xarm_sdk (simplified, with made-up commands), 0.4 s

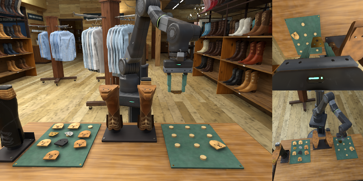R 517 375 1000, -1 0 -100, 27 -96 -1, 47. Base. Camera 1266 435 1209, -92 -29 -28, -30 95 -1
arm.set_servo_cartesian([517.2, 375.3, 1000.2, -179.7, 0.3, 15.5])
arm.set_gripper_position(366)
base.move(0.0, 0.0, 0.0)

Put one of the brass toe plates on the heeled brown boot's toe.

arm.set_servo_cartesian([551.1, 328.1, 1033.3, -179.8, 0.3, 16.1])
arm.set_gripper_position(281)
base.move(-0.1, 0.1, 0.0)
